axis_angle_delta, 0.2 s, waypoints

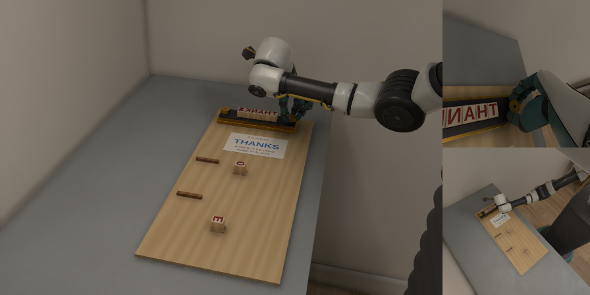R 428 -547 45, 0 0 -100, -58 -81 0, 18, tips 14 29 124, 24 61 125, 6 63 125, -10 40 59, -21 39 54. Base. Camera 335 596 654, 20 -82 -53, -97 -25 1

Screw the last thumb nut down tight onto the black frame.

position: 0.1 0.0 0.0; rotation: 0.00 0.00 -1.00 18.8; gripper: 0.3; thumb: 0.3 1.0 -0.2; index: -0.1 -0.4 -0.1; middle: 0.0 -0.6 -0.2; ring: 0.0 0.1 -0.2; little: 0.0 0.1 -0.2
base: 0.0 0.0 0.0
